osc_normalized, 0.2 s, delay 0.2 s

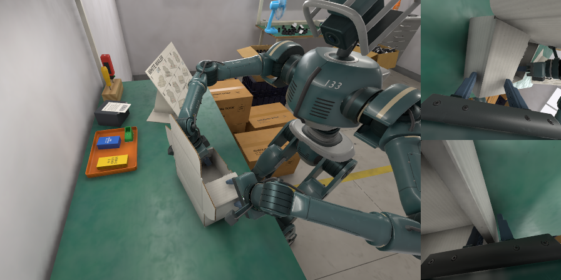R 459 -108 29, -41 1 -91, -2 -100 0, 28. L 478 107 96, -3 -65 -76, -1 -76 65, 61. Base. Camera 736 382 632, -38 -64 -66, -87 49 3

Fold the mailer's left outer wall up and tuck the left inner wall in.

[0.000, 0.000, 0.000, 0.000, 0.000, 0.000, 0.49, -0.013, -0.006, -0.053, 0.254, 0.054, -0.017, 0.08, 0.000, 0.000, 0.000]
